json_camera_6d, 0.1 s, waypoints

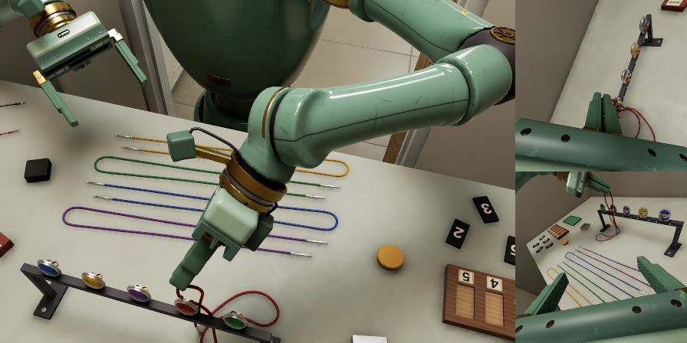R -229 -113 712, 58 82 -5, -80 55 -24, 110. L -83 116 528, -57 77 28, 8 -29 95, 3. Camera 699, 0 -59 -81
{"right": {"position": [-0.229, -0.113, 0.712], "rotation": [0.174, -0.177, -0.969, -0.799, 0.550, -0.244], "gripper": 0.110}, "left": {"position": [-0.083, 0.116, 0.528], "rotation": [-0.819, -0.564, -0.105, 0.075, -0.287, 0.955], "gripper": 0.003}}

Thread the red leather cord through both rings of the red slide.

{"right": {"position": [-0.229, -0.113, 0.712], "rotation": [0.174, -0.178, -0.969, -0.799, 0.550, -0.244], "gripper": 0.110}, "left": {"position": [-0.089, 0.119, 0.548], "rotation": [-0.821, -0.561, -0.109, 0.074, -0.293, 0.953], "gripper": 0.004}}
